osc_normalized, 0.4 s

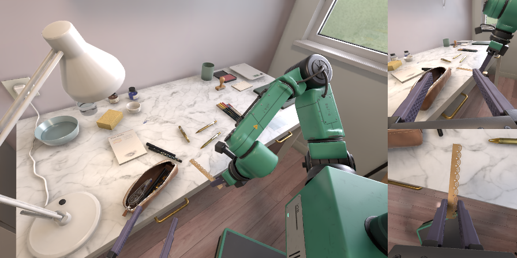R 340 -133 9, 34 -16 -93, -43 -90 0, 19. L 446 77 107, 9 -99 -7, -100 -9 0, 80. Camera 341 197 539, 21 -70 -68, -93 -36 8

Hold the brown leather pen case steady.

[0.003, 0.003, 0.097, 0.000, 0.001, 0.007, 0.60, 0.000, 0.000, 0.000, 0.000, 0.000, 0.000, -1.00]
